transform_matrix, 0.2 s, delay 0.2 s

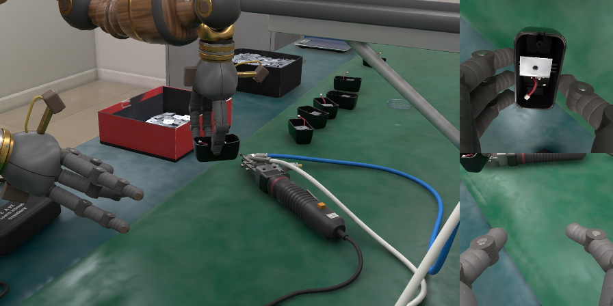R 673 -128 116, 45 78 -44, 87 -50 0, 55, tips 0 -37 145, 23 103 129, 0 36 146, -23 102 129. L 678 127 96, -3 0 -100, 73 -69 -2, 38, tips 0 29 145, 23 -27 147, 0 -27 147, -23 -27 147. Camera 1151 -625 447, -46 80 -39, 86 51 3
right matrix: 0.221 0.867 0.447 0.673 0.379 -0.498 0.780 -0.128 0.899 -0.003 -0.438 0.116; gripper: 0.055; thumb: 0.000 -0.037 0.145; index: 0.023 0.103 0.129; middle: 0.000 0.036 0.146; ring: -0.023 0.102 0.129
left matrix: 0.686 0.727 -0.030 0.678 0.727 -0.686 -0.002 0.127 -0.022 -0.021 -1.000 0.096; gripper: 0.038; thumb: 0.000 0.029 0.145; index: 0.023 -0.027 0.147; middle: 0.000 -0.027 0.147; ring: -0.023 -0.027 0.147

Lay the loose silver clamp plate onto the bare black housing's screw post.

right matrix: 0.220 0.868 0.446 0.673 0.378 -0.497 0.781 -0.128 0.899 -0.004 -0.437 0.116; gripper: 0.056; thumb: 0.000 -0.038 0.145
left matrix: 0.871 0.490 -0.030 0.666 0.491 -0.871 0.013 0.218 -0.020 -0.026 -0.999 0.104; gripper: 0.036; thumb: 0.000 0.027 0.145; index: 0.023 -0.026 0.147
